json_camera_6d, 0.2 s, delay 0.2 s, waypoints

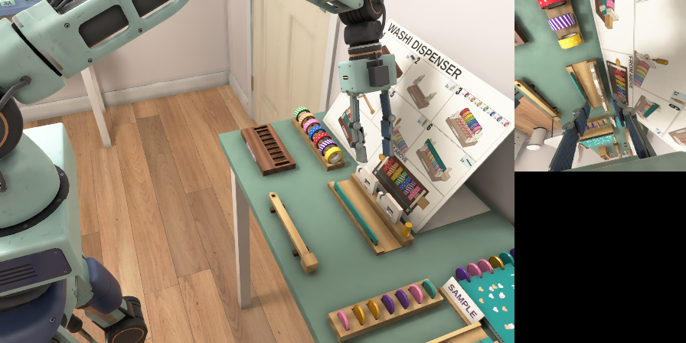R 240 -47 864, 16 96 24, 94 -22 25, 50. Base. Camera 672, 0 -74 -67
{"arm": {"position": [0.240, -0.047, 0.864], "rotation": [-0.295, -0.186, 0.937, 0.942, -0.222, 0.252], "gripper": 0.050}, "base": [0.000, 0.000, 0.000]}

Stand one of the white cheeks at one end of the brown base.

{"arm": {"position": [0.242, -0.025, 0.883], "rotation": [-0.289, -0.183, 0.940, 0.944, -0.220, 0.247], "gripper": 0.025}, "base": [0.000, 0.000, 0.000]}
